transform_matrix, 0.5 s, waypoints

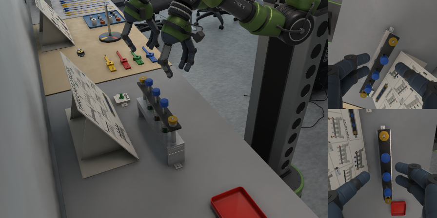R 539 -99 1133, 0 0 -100, -98 17 0, 39, tips 0 -29 145, 12 28 146, -12 28 146. L 540 100 1133, 0 0 -100, 99 17 0, 40, tips 0 29 145, 12 -28 146, -12 -28 146. Base. Camera 973 716 1549, -42 -68 -59, -83 55 -5
right matrix: -0.175 -0.985 0.000 0.539 -0.985 0.175 0.002 -0.099 -0.002 0.000 -1.000 1.133; gripper: 0.039; thumb: 0.000 -0.029 0.145; index: 0.012 0.028 0.146; middle: -0.012 0.028 0.146
left matrix: -0.172 0.985 0.001 0.540 0.985 0.172 0.004 0.100 0.004 0.001 -1.000 1.133; gripper: 0.040; thumb: 0.000 0.029 0.145; index: 0.012 -0.028 0.146; middle: -0.012 -0.028 0.146
base: 0.000 0.000 0.000

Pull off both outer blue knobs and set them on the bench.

right matrix: -0.175 -0.985 -0.001 0.541 -0.985 0.175 -0.001 -0.096 0.001 0.001 -1.000 1.132
left matrix: -0.173 0.985 -0.002 0.541 0.985 0.173 -0.001 0.104 0.000 -0.002 -1.000 1.132; index: 0.012 -0.028 0.147; middle: -0.012 -0.028 0.147
base: 0.032 0.071 -0.177
